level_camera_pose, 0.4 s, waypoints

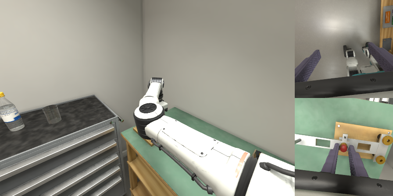R 48 455 590, 0 100 0, -63 0 78, 26. L -343 241 64, 0 100 0, 77 0 64, 128. Base. Head -40 25. Camera 559, 0 42 91, 100 0 0
R512614397500600500437500578026 L414560266500600500577500564128 B500500500 E500500

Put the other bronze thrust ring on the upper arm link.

R521607394500600500464500593026
